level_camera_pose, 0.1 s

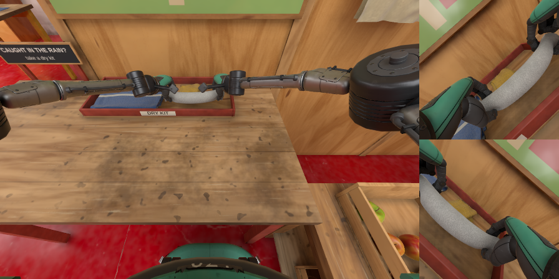R 35 431 595, -7 95 31, -19 -32 93, 17, tips 15 29 125, 24 61 125, 7 61 126, -10 41 64, -21 39 58. L -168 434 590, 7 95 30, -20 31 -93, 16, tips 16 -29 124, 24 -59 126, 6 -59 126, -10 -40 64, -21 -40 58. Base. Head 0 46. Camera 1318, 0 78 62, 100 0 0
R509608399493595531481468593017t500500500i500500500m500500500r500500500l500500500 L458608397507595530480531407016t500500500i500500500m500500500r500500500l500500500 B500500500 E500500

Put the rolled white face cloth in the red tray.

R509612397493595531481468593002t500503499i500498499m500498500l501500499 L458613395507595530480531407011t499498500i500501500m500502499l501500499
